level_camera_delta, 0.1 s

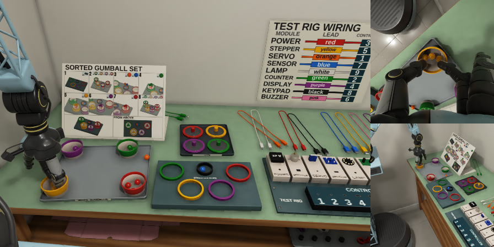R -404 614 636, 0 100 -1, -73 0 68, 24, tips 0 -25 176, 30 107 171, 0 23 178, -30 101 174. Camera 679, 1 54 84, 100 -1 0

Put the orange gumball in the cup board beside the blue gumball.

R509489506500496500504t500498500i500512491m500502500r500516490
